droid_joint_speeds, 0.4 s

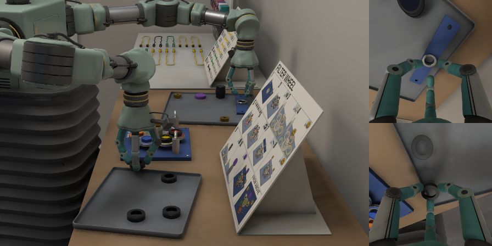R joints 99 46 -108 123 -119 92 7, 414 -206 41, 0 0 -100, -76 -65 0, 33, tips 0 -25 146, 21 12 146, -22 12 146. L joints 94 40 -103 49 -112 100 43, 622 422 58, 0 0 -100, 40 92 0, 37, tips 0 27 147, 23 -13 146, -22 -13 146. Torso joints 335. Base. Camera 753 -1381 573, -17 93 -33, 98 19 1

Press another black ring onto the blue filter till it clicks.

[-0.02, -0.54, 0.20, -0.05, 0.06, 0.13, 0.42, 0.87, 0.000, 0.000, 0.000, 0.000, 0.000, 0.000, 0.000, 0.000, 0.000, 0.00, 0.00, 0.00, 0.00, 0.00, 0.00, 0.00, 0.74, 0.000, 0.000, 0.000, 0.000, 0.000, 0.000, 0.000, 0.000, 0.000, 0.000, 0.000, 0.000, 0.000]
